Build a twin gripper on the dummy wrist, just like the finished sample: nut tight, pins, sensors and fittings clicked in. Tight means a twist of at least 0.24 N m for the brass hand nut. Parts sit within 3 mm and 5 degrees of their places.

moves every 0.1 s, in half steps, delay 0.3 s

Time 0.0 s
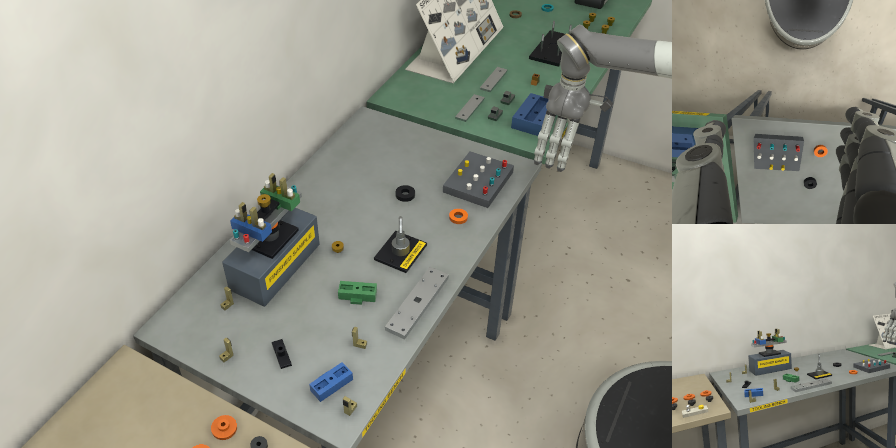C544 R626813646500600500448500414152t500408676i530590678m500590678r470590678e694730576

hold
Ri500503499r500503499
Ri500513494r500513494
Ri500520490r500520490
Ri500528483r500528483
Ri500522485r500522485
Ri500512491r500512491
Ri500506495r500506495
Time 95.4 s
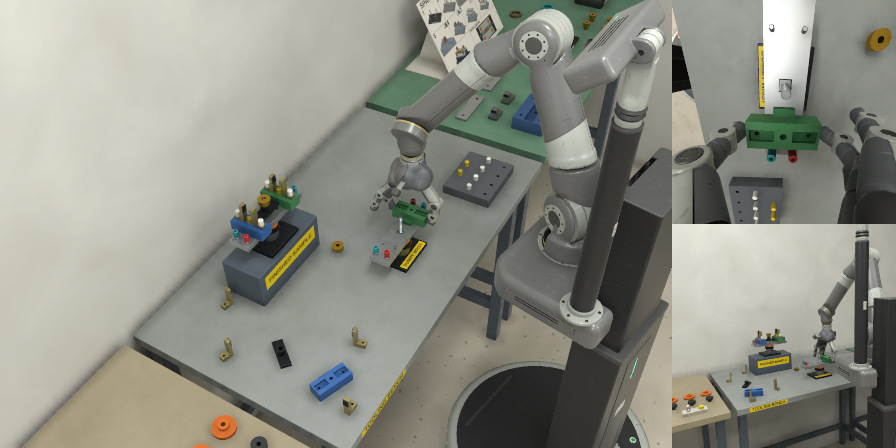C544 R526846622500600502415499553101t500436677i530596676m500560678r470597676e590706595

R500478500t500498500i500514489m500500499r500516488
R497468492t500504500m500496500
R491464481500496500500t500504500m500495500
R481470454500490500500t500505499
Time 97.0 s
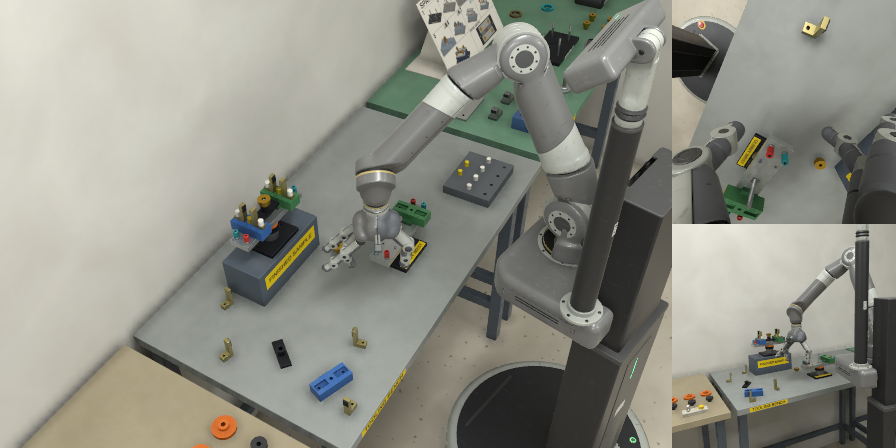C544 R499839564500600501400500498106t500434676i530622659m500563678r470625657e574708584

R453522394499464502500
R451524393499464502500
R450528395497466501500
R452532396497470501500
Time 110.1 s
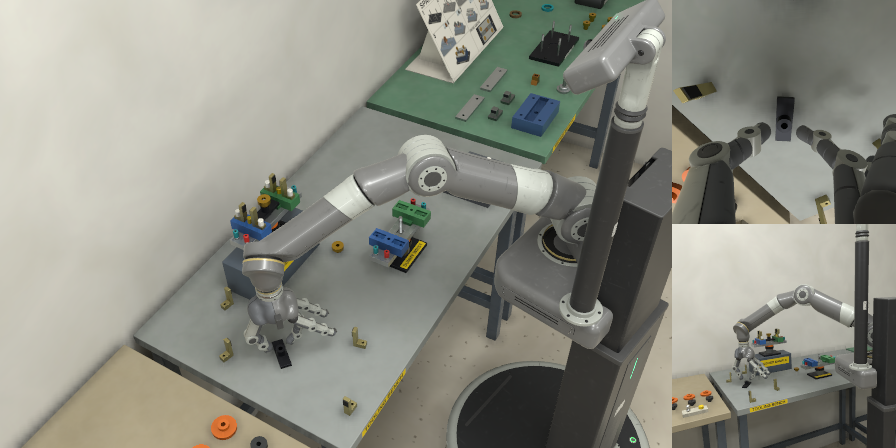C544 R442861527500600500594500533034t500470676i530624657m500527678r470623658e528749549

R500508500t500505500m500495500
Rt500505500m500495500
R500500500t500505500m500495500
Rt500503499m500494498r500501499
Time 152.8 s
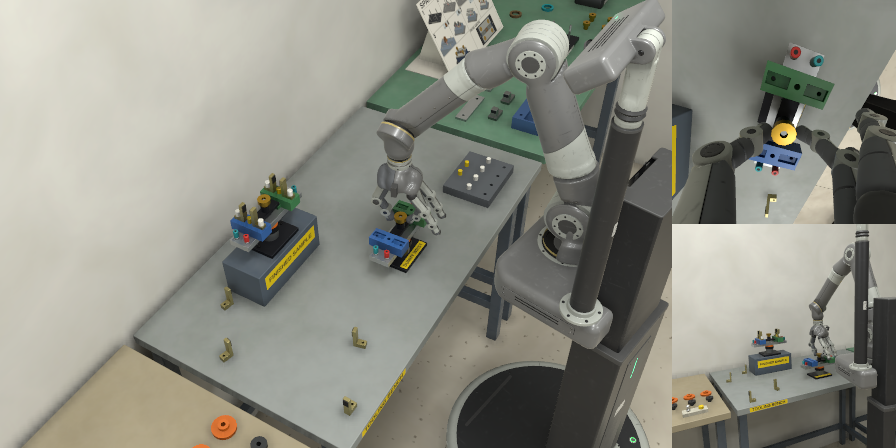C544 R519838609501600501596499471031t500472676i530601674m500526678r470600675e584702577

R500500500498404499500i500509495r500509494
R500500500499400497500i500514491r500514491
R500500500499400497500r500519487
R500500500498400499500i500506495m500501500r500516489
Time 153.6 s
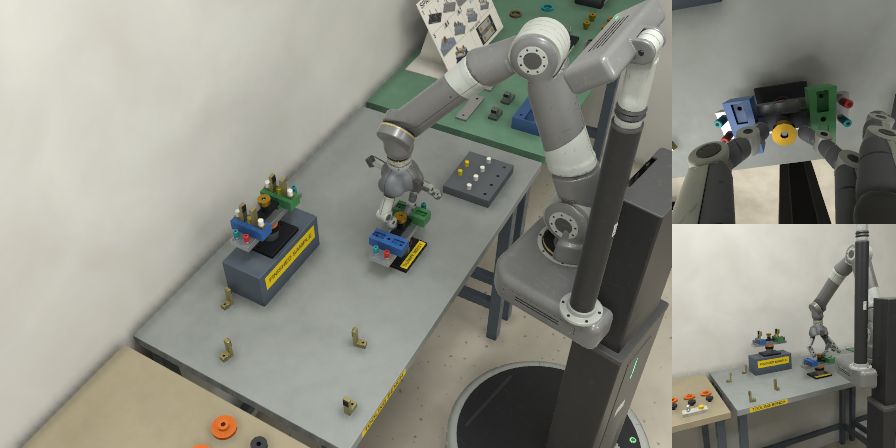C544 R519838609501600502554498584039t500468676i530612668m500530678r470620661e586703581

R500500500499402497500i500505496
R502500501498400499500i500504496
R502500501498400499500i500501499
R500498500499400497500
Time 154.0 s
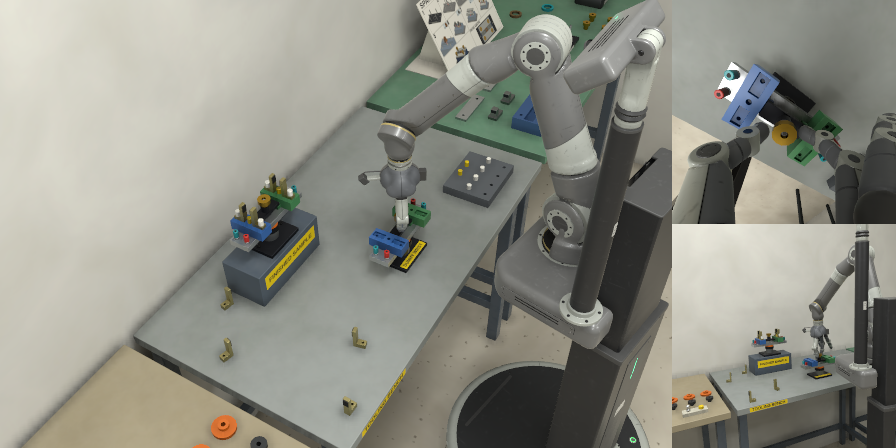C544 R518838609501600502479499598039t500468676i530622659m500530678r470624657e588703584

R498498499499402497500e508504521
R500500500498400499500
R501502503498398499500
R500500500499396497500
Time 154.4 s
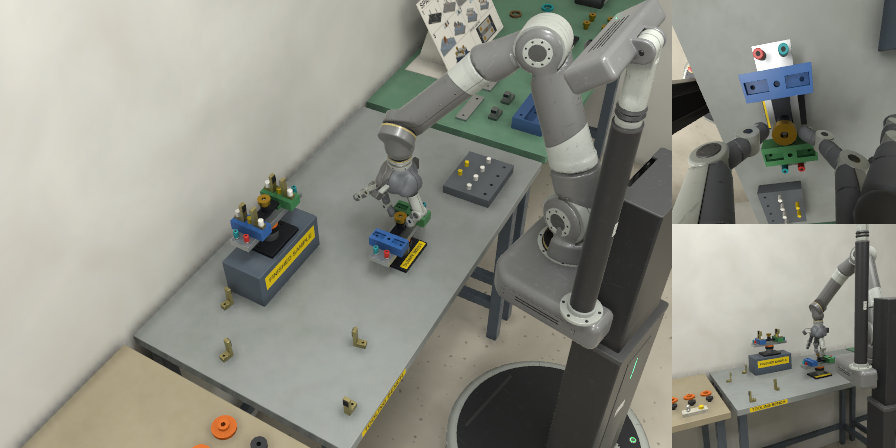C544 R518838609501600502417500555039t500468676i530625657m500530678r470625657e589704587

R500500500499396497500
R500500500498396499500
R502500501498396499500
R502500501499394497500e512508532
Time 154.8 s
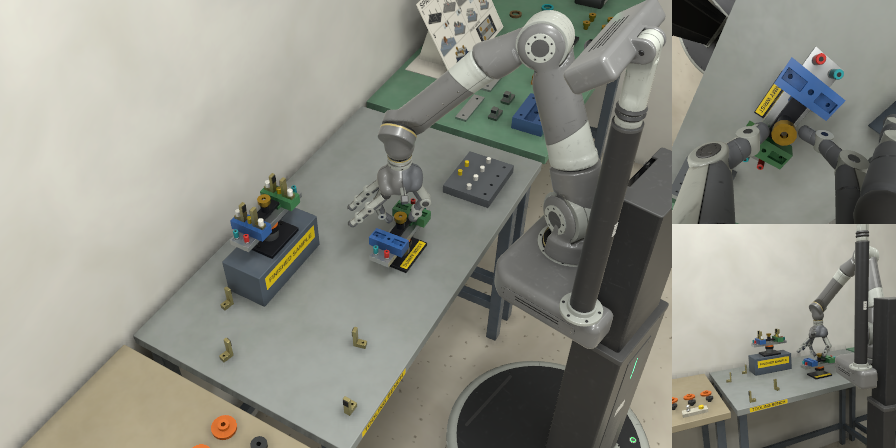C544 R518838609501600502401501489039t500468676i530624657m500530678r470625657e591704591

R500500500499394497500
R499500502498402499500t500506500m500495500
R500500500498414499500
R498500499500434500500t500506500m500495500
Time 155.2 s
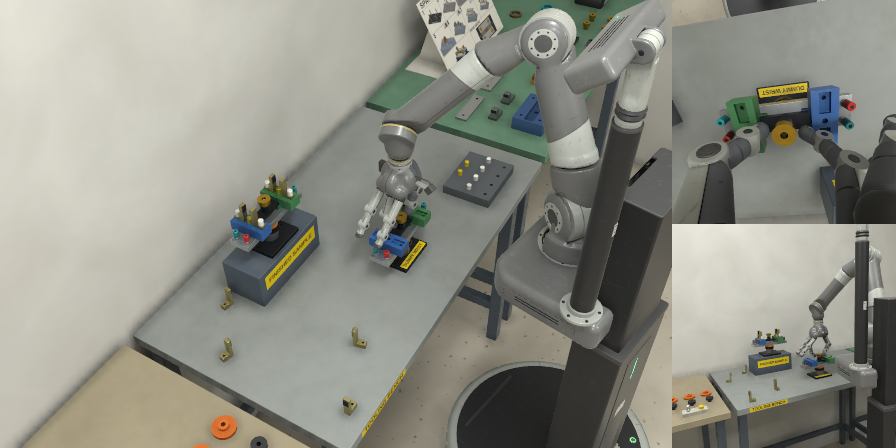C544 R519838609501600501449502414039t500468676i530624657m500530678r470625657e594706598

R498500499500468500500t500503500m500495500
Rt500505498m500494498
Rt500517494i500496503m500475490r500495504
R500500500500512500500t500529487i500493506m500458478r500493506
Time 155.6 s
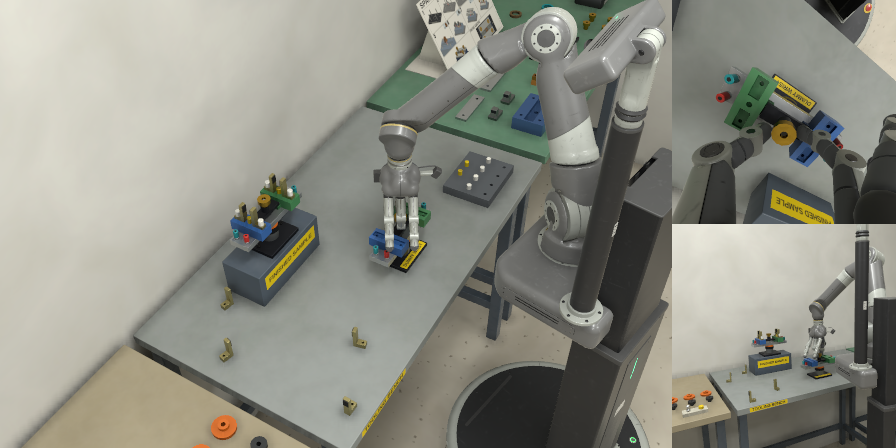C544 R518838609501600501505501400031t500472677i530624657m500526678r470625657e595708602

R500500500502542501500t500535483i500493506m500451472r500492506
R500498500502570501500i500492506r500492506
R501498498502590501500i500492506r500492506
R501498498502602501500i500492506r500492505
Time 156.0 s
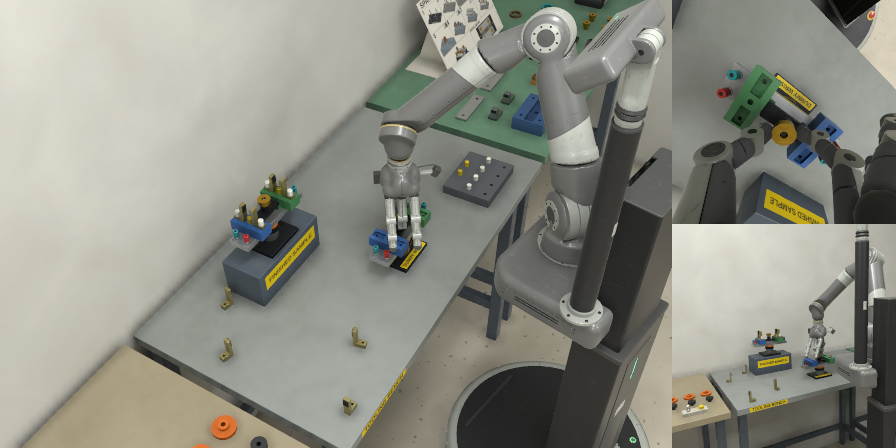C544 R518838609501600501502501400027t500474676i530621660m500524677r470621660e595708602

R501498498502606501500i500492505r500492505
R500498500501606503500i500492505r500492505
R500498500501606503500i500493504r500492504e494494480
R501498498502604501500i500493504r500492504
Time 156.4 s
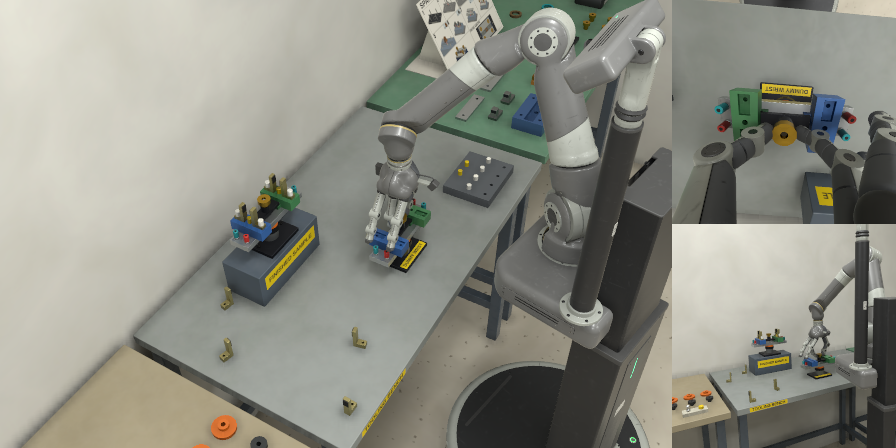C544 R519838609501600501432502426026t500475675i530611668m500524677r470610668e592705594

R500498500502604501500r500493504
R500498500502604501500
R500498500502602501500i500497501r500496503
R500498500502600501500
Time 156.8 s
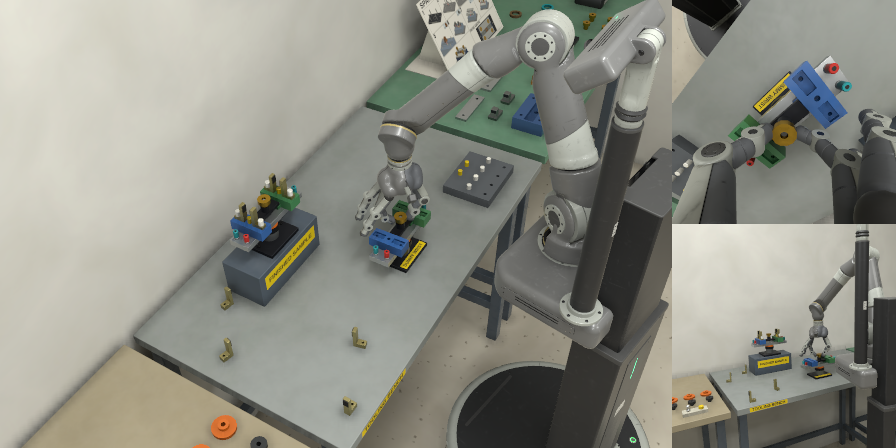C544 R519838609501600501400501499026t500475675i530602673m500524677r470600673e590704590

R500498500501600503500i500497501r500497501
R500498500501600503500i500496501
R500498500502600501500
R500498500502600501500
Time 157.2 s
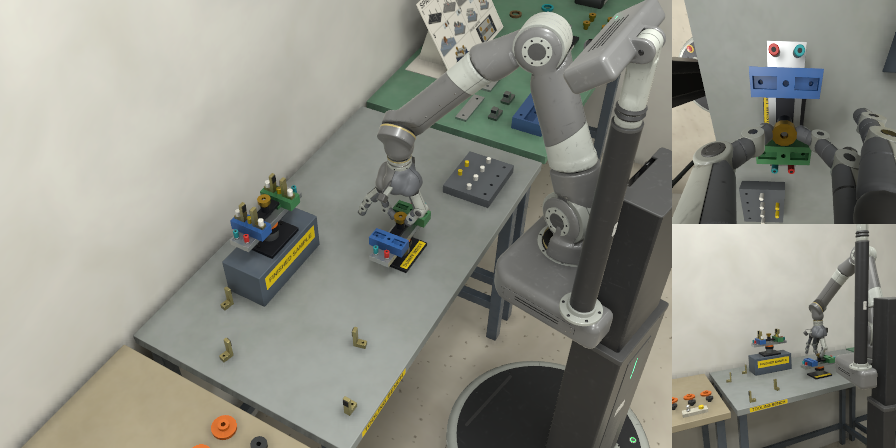C544 R519838609501600501429500570026t500475675i530598675m500524677r470596676e588703586

R500498500501602503500e499498493
R500498500501600503500
R500498500502600501500
R500498500502600501500
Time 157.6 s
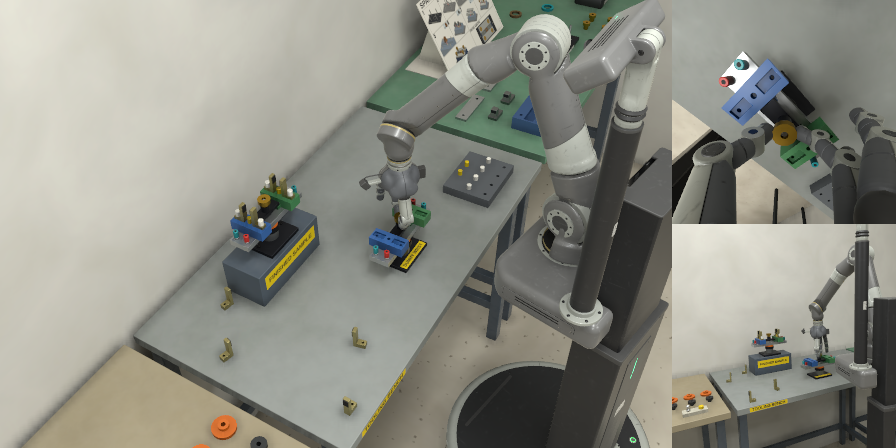C544 R519838609501600501498499600026t500475675i530594676m500524677r470594676e587703583

R500498500501600503500
R502498501501600503500
R502498501502602501500
R502498501502602501500
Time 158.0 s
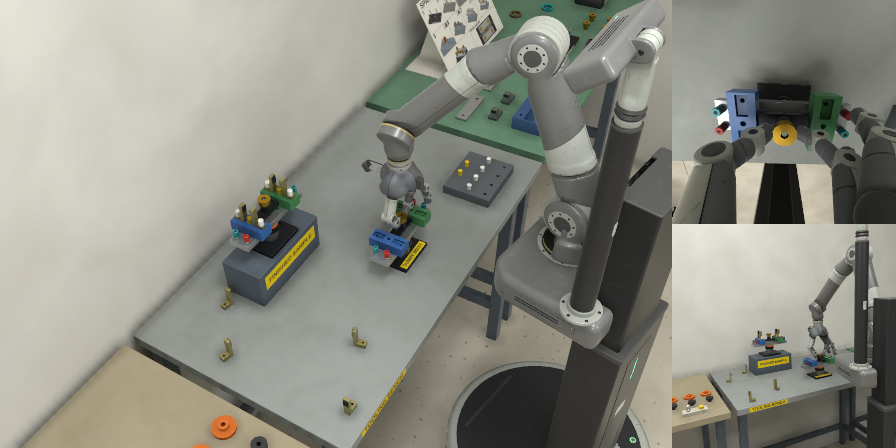C544 R518838609501600501569498573026t500475675i530594676m500524677r470594676e585702580

R502498501502594501500
R502498501500582500500
R502498501500556500500
R502498501500526500500
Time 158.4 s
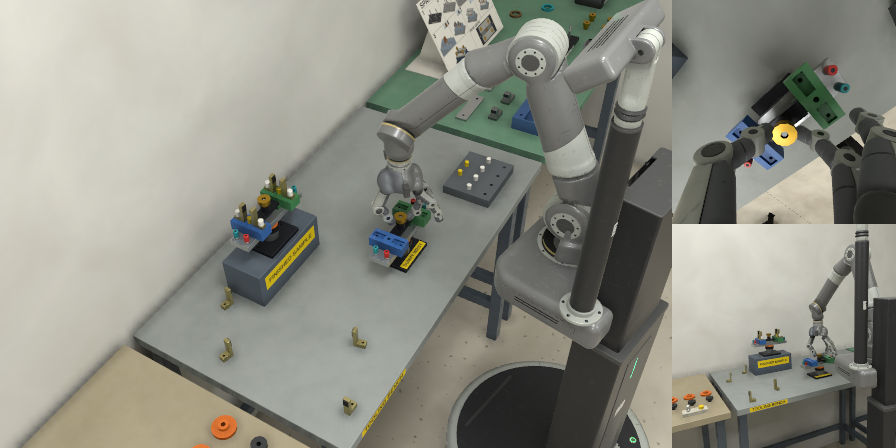C544 R518838609501600502600499505026t500475675i530594676m500524677r470594676e584702577

hold
hold
Rt500524490m500463483
Rt500507498m500488497
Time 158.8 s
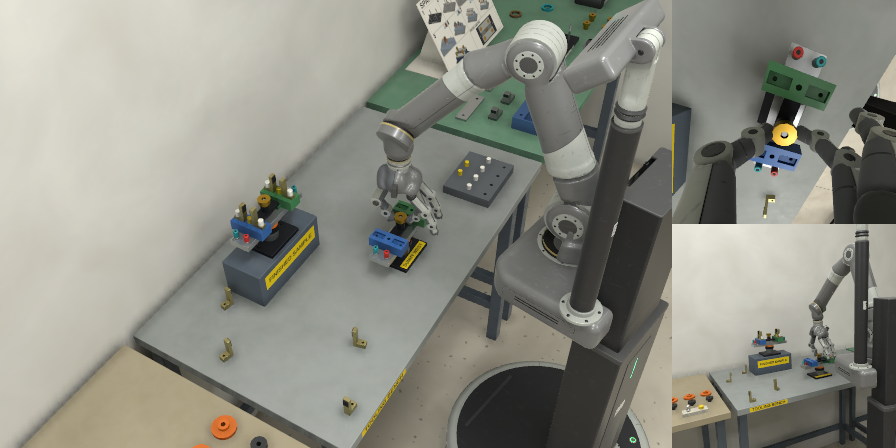C544 R518838609501600501596499471026t500475675i530594676m500524677r470594676e583702577

Rt500499500m500501500
Rt500498500m500502500
Rt500497500m500503500
Rt500496500i500502499m500503500r500502499
Rt500495500i500516492m500504500r500514493
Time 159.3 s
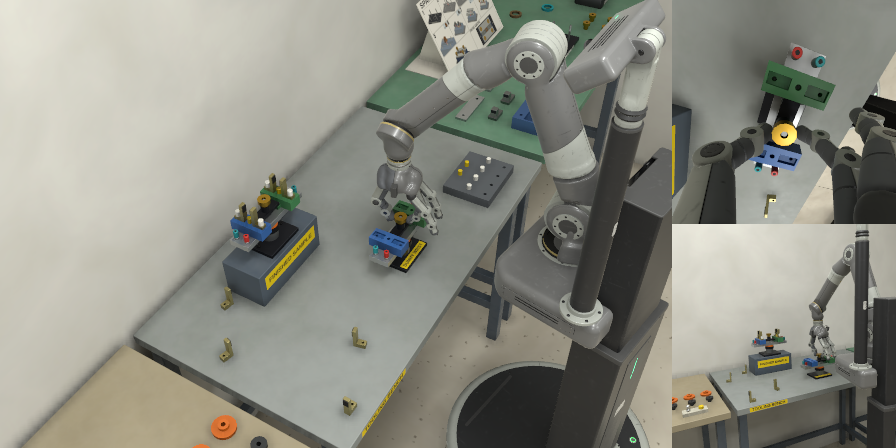C544 R518838609501600501596499471031t500472676i530594676m500526678r470594676e583702577

Ri500520489r500520489
Rr500517490
Ri500516489r500515489
Rr500512491
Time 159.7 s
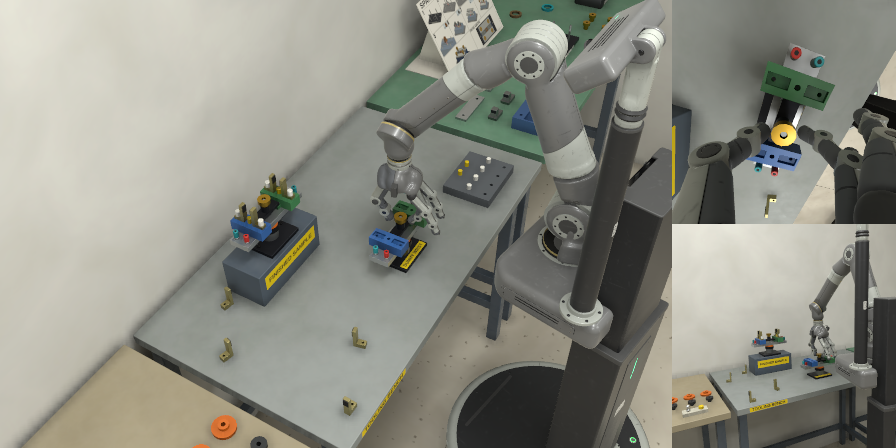C544 R519838609501600501596499471039t500468676i530607670m500530678r470606670e583702577

Ri500509493r500509493
hold
hold
R500486500r500501499
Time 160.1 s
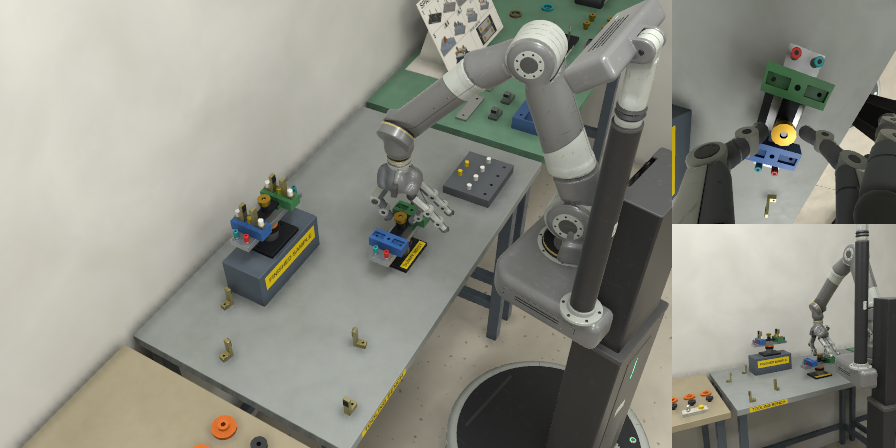C544 R519838609501600501596499471041t500467676i530623659m500531678r470623658e583702577

R501474498500498500500t500504500m500495500
R499468497500492500500t500505500
R495468498500482500500
R488472493500464500500t500503499m500495498r500499501
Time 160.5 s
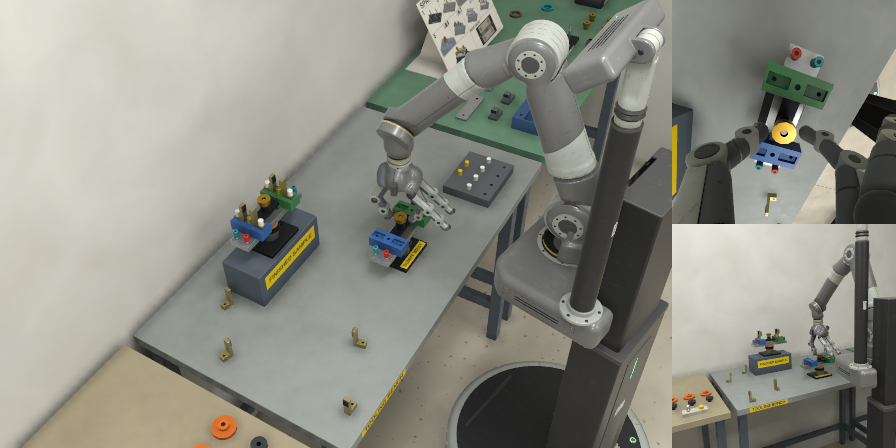C544 R519835609501600501596499471040t500467676i530624658m500530678r470624657e585702576

R482476487500446500500t500509497i500497503m500485495r500494505
R476484485500434500500t500503500i500500499m500495499r500499500
R474492484500428500500t500506499i500497502m500492498r500495504
R475498482498424499500t500497502i500502498m500508503r500504497
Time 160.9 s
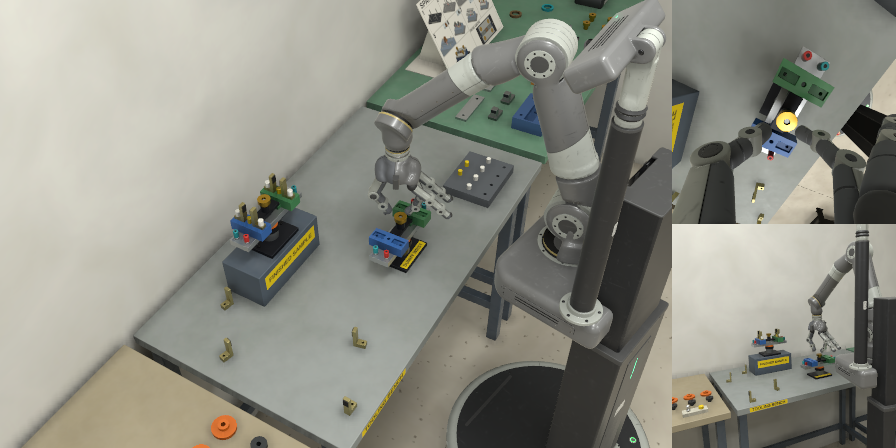C544 R516829607501600502600499498026t500473675i530624658m500522676r470623658e588700574

R475500482498422499500
R476502485499422502500
R476504485499422502500i500501499e493506516
R478506486500424500500e491508520
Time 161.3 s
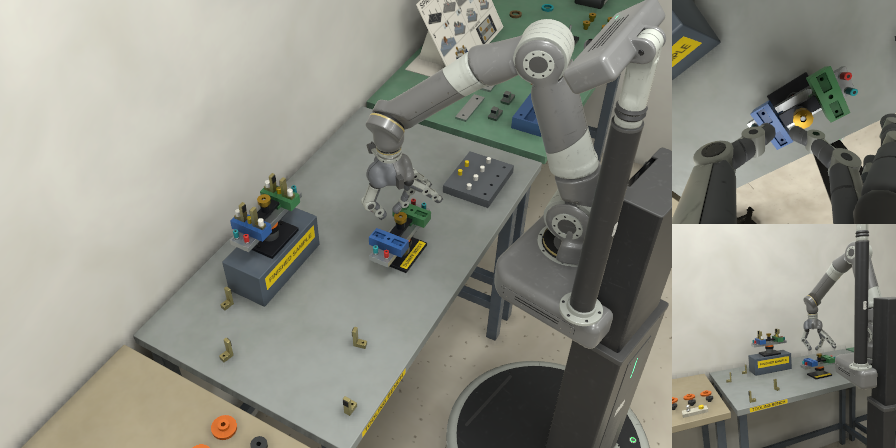C544 R510828603500600501585499553024t500474675i530624658m500522677r470624658e586701575

R480508487500424500500t500499500m500501500
R480512485498422499500
R479512484498422499500
R480514487500424500500
